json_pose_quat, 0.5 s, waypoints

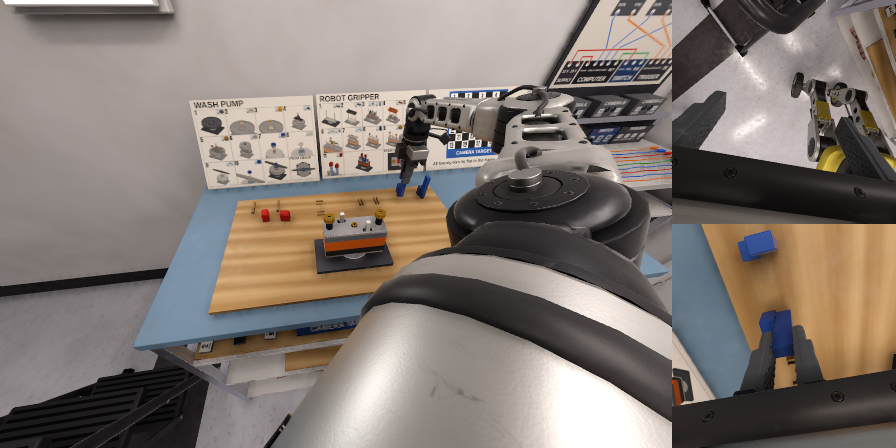R 313 -684 100, 0 0 -100, -74 67 0, 18. L 288 364 388, 0 0 -100, 0 -100 0, 110. Base. Head -51 45. Camera 92 -64 504, 45 -55 -70, -77 -63 0
{"right": {"position": [0.313, -0.684, 0.100], "rotation": [0.001, 0.404, -0.915, 0.000], "gripper": 0.018}, "left": {"position": [0.288, 0.364, 0.388], "rotation": [0.000, -1.000, -0.001, 0.000], "gripper": 0.110}, "base": [0.000, 0.000, 0.000], "head": [-0.885, 0.781]}

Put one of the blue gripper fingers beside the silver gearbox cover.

{"right": {"position": [0.304, -0.624, 0.159], "rotation": [0.001, 0.693, -0.721, -0.001], "gripper": 0.000}, "left": {"position": [0.288, 0.365, 0.388]}, "base": [0.000, 0.000, -0.001], "head": [-0.878, 0.779]}
